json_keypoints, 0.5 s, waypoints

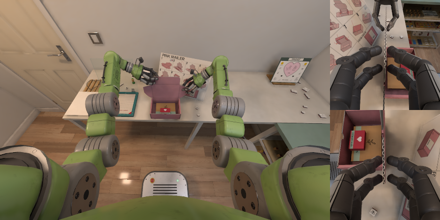R 663 -142 163, -1 64 -76, 100 -1 -2, 5, tips 19 -11 147, 18 11 147, -18 11 147, -18 -12 147. L 666 64 252, -1 -86 -50, -100 1 1, 8, tips 18 11 147, 18 -13 146, -18 -12 147, -18 12 147. Base. Head 0 56. Camera 108 0 723, 56 0 -83, 0 -100 0
{"right": {"points": [664.4, -219.1, 255.2, 650.8, -141.7, 163.7, 676.1, -141.9, 163.2], "thumb": [18.5, -10.6, 146.7], "index": [18.4, 10.7, 146.6], "middle": [-18.4, 11.2, 146.8], "ring": [-18.4, -11.6, 146.7]}, "left": {"points": [667.4, 167.8, 312.9, 652.5, 64.3, 252.5, 680.0, 64.1, 252.2], "thumb": [18.2, 10.6, 146.9], "index": [18.4, -12.9, 146.4], "middle": [-18.4, -11.7, 146.6], "ring": [-18.4, 12.0, 146.7]}, "base": [0.0, 0.0, 0.000], "head": [0.001, 0.969]}

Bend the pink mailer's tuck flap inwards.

{"right": {"points": [664.5, -219.2, 255.2, 653.3, -141.8, 163.6, 673.6, -142.0, 163.3], "thumb": [18.5, 3.7, 141.5], "index": [18.4, -7.0, 139.5], "middle": [-18.4, -8.0, 139.6], "ring": [-18.4, 6.5, 139.4]}, "left": {"points": [667.4, 167.8, 312.9, 656.2, 64.3, 252.5, 676.2, 64.1, 252.3], "thumb": [18.2, -1.6, 142.6], "index": [18.4, 1.1, 142.0], "middle": [-18.4, 2.7, 141.5], "ring": [-18.4, -2.5, 141.9]}}
